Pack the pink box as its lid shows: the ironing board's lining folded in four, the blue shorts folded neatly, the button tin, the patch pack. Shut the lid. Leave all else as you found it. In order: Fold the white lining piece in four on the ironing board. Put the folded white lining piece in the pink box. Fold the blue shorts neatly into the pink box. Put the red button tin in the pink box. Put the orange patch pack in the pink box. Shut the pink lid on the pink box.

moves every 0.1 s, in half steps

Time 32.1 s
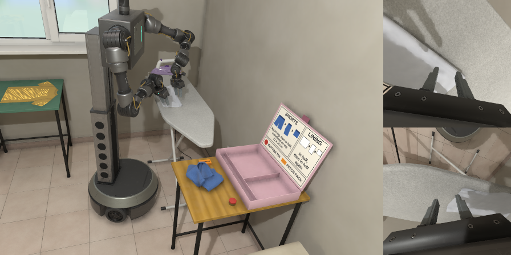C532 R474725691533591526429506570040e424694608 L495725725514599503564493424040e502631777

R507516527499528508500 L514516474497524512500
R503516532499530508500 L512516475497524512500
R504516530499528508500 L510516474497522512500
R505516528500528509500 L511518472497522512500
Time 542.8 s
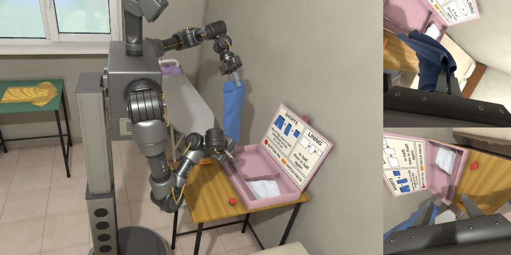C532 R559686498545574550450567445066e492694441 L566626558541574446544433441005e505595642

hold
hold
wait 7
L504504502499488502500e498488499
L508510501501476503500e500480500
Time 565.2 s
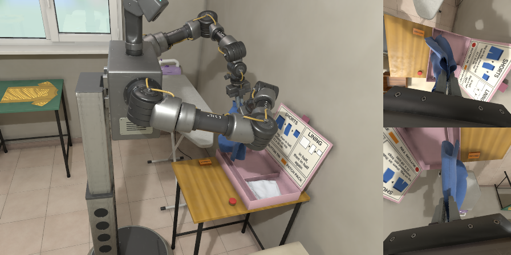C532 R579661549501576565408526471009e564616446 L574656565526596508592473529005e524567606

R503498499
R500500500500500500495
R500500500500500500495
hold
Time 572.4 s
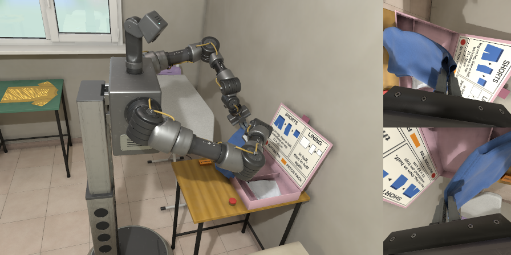C532 R598694555525564573422558475007e561648444 L591691571556581517577441524005e529597603

R544532520503500488500 L544532520504500486500e510538498
R545532518503502488500 L542532519503500488500e507550510
R535524514504502491500 L532524517502500490500e502544514
L516512509e501524507
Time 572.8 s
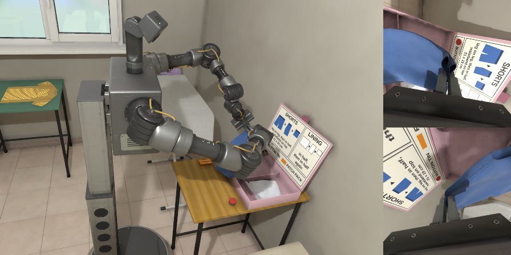C532 R606700558529561574426564477006e559651450 L599697575561577519573436523005e531606604

Le501510503
R499496497
hold
hold
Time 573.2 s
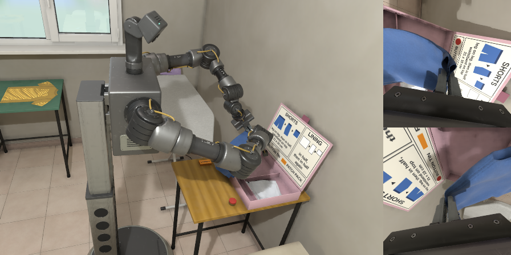C532 R606700558530560574427564477006e559652450 L599697574562576519573435523005e531607605

hold
R517500506500500496500 L516500507502498496500
R532498512501500494500 L532498512502498495500
R540498514503500493500 L540500514503500493500
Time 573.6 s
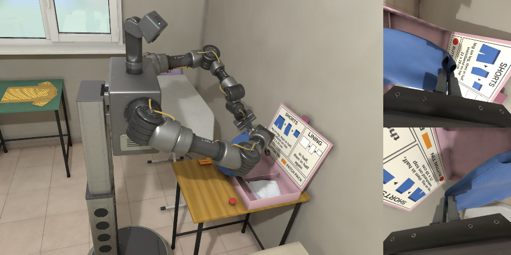C532 R610699560531559574429566477006e559651453 L603697576563575520571433523005e531608604

R540500514503500493500 L540500514503500493500
R540500514501500492500 L539500516503500493500
R540498514501500492500 L539498516502500490500
R538498513503500493500 L538498513502500490500e499528506
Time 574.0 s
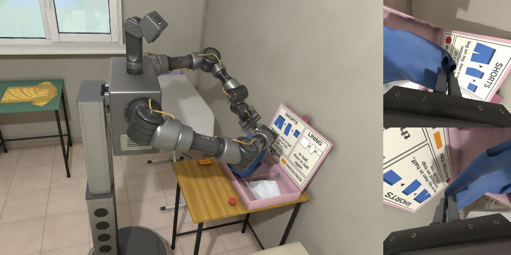C532 R619700563534556576432570478006e559650459 L612697579568571521567429521005e531611603

R538498513503502493500 L537498515503500493500e501526503
R540498514501502492500 L539500516503500493500e502518495
R538500513501500494500 L537500515501500492500
R524500506502500496500 L523500508501500494500
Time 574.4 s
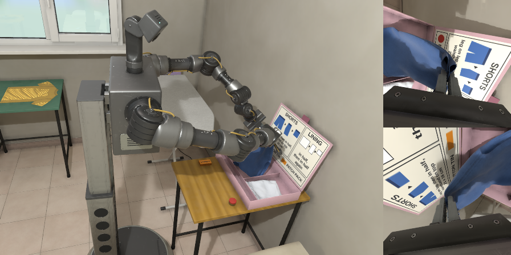C532 R627700566536553576436574479006e557648469 L620697582571567522564426520005e532615603

hold
R501498498
hold
hold
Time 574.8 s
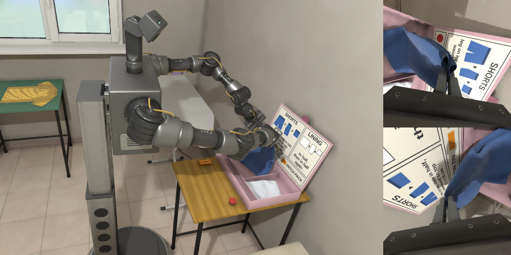C532 R627700566537553576436574480006e557648471 L620697582571567522563425520005e532616603

hold
hold
hold
hold
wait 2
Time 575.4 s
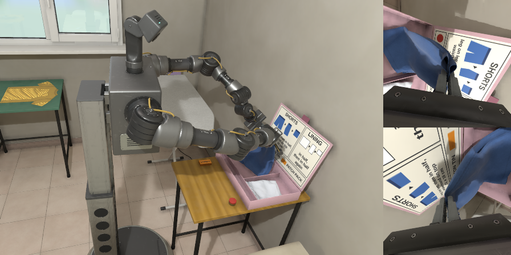C532 R627700566537553576436574480006e557648471 L620697582571567522564425520005e532616603

hold
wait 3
R489502500501500503500 L491500500504500502500
R479504502505500504500 L481500502505500504500
R476504500506500507500 L475500502506500507500
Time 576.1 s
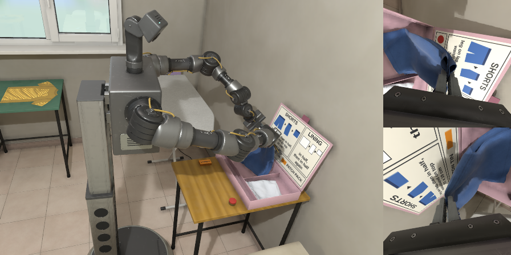C532 R626700566536552577435573481006e557649469 L618697582570567523565426519005e532615603

R476504500506500507500 L476500500506500507500
R476504500504500506500 L478500501506498507500
R475506502504500506500 L477502503504498506500
R475506502504500506500 L477502503504500506500
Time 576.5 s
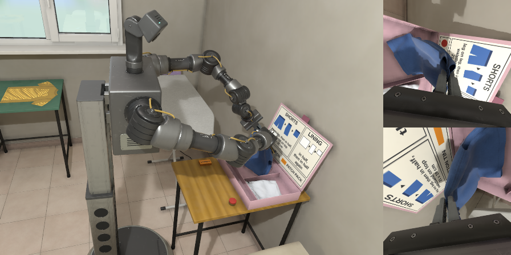C532 R620701566534552579431571483006e557652465 L613698582567570525568429517005e532614603

R475506502506498507500 L477500503506500507500
R478504501506498507500 L477500503506498507500
R478506501504500506500 L476500500506498507500
R476506500504500506500 L476502500506500507500e503492493
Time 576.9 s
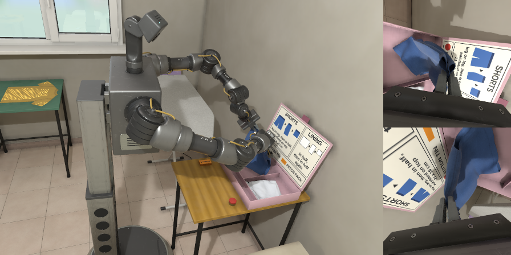C532 R616703567531550581428568485006e556655462 L608698583563572528572432515005e532613603

R478504501504500506500 L479502502505500504500e501488492
R487502500503500503500e502504490 L487500500503500503500e502494496
hold
hold
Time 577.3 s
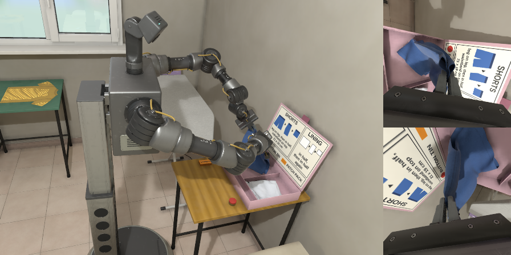C532 R613703567530550582426566487006e556656460 L605698583561573529573433513005e532611603

hold
R498500499 L499500502
hold
L497500501
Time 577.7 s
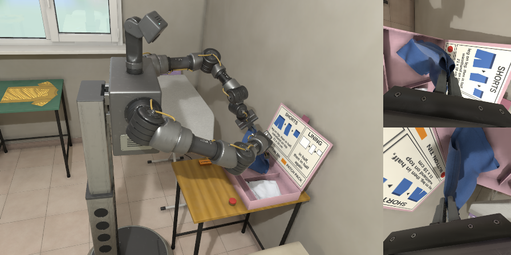C532 R612703567530550582426566487006e556656460 L605698583561573529573433513005e532611603

hold
hold
hold
R495470496498498505500 L497472497498498505500
R492440490492498512500 L493442492493498510500
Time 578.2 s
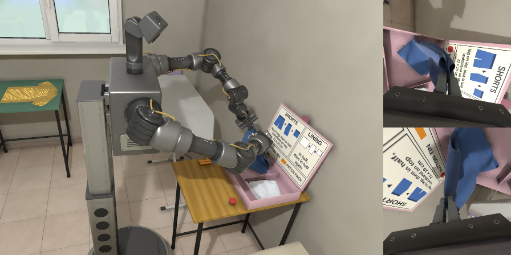C532 R612702567528551581425565486006e557655459 L605697583560574529574434514005e532610603

R491424487492498514500 L490426489492498514500
R489426486490498513500 L488430488492498514500
R491426487490498513500 L492430490492498514500e491446496
R488430488492498514500 L489432491492498514500
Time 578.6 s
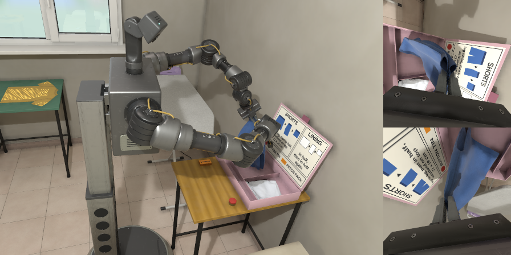C532 R610686564522558578420556481006e561643457 L603682580553581524580443519005e530599604

R471438482492498514500 L473440483493498516500
R451446471491498516500 L454448475493498516500
R442450467491498516500 L443452470493498515500
R442450467492498514500 L442452467492498514500e483450499
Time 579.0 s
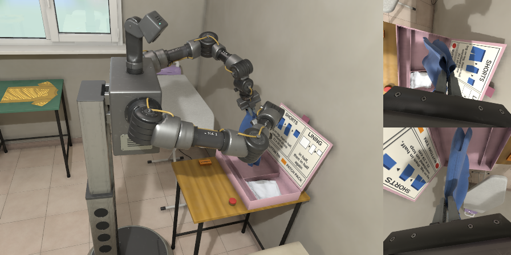C532 R602674559515565574414546477006e564636453 L595670576543588520585453523005e527590604

R442452467492498514500 L443454470491498516500e479434488
R442454469493498515500 L445456471493500515500e477430483
R445470471495498511500 L446470473497500512500e482450487
R450486475497500507500 L450488475498500510500e487472494
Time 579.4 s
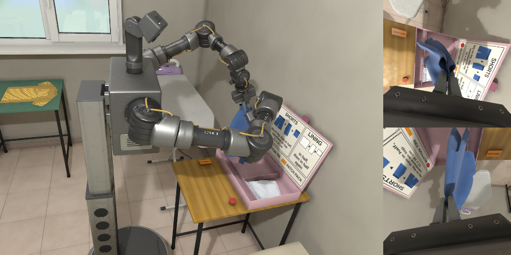C532 R590665553509569571411537474006e565631447 L584661570535592516589461525005e522578602

R453496477497500507500 L453498477499500508500e490476493
R453496477 L455498477498500505500e488470488
R453496477499498506500 L453498478498498505500e489474491
R452496476499498506500 L451496478499498506500
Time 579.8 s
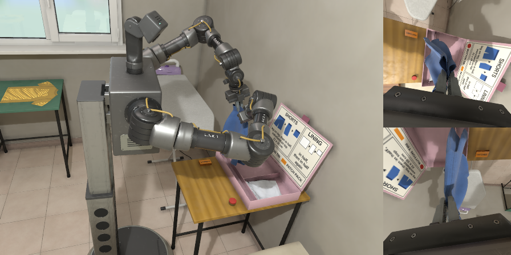C532 R580664548506571570409533474006e565632442 L574661565531594515590466526005e520572601

R452496476498498505500 L452494476499500506500
R453496477498500505500e500492476 L453496477499500508500
R453496477498500505500e500492476 L455496477
R453496477498498505500e499498482 L455496477499500506500
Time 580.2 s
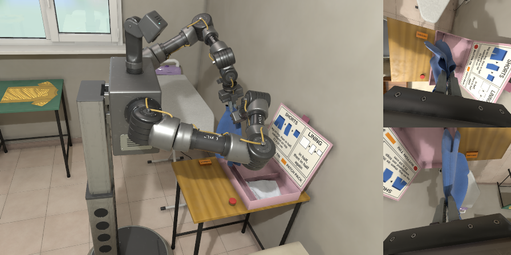C532 R570664543503572569408530473006e564631437 L564660560528595514591470527005e519570600

R452496476499498508500 L453496477499500506500
R455496477 L454496479498500505500
R474498486498500504500 L473498488498500504500
R491498496
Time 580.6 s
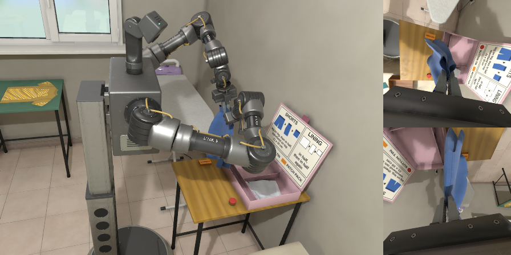C532 R562663539500573569407526473006e564632434 L556659556525596512592473527005e518568599

L499500502
hold
hold
hold
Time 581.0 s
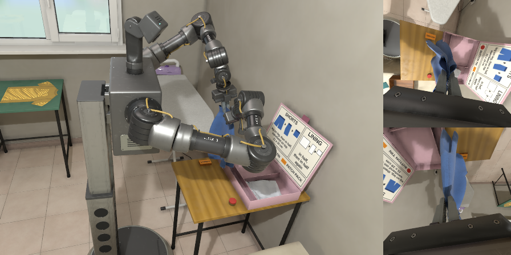C532 R562663539500573568407526473006e564632435 L556659556524596512592473527005e518568599

L499498497
L499498497
hold
hold
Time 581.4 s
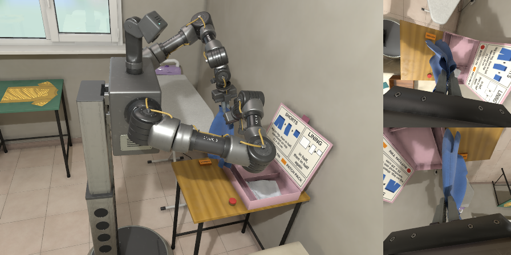C532 R562663539500573568407526473006e564632435 L556659555524596513592473527005e518568599

R498502499 L500500500
R498510499e499512497 L500510500e499508497
R498528499e499528497 L498528499e499524497
R500542500e499544497 L498542499e501540498
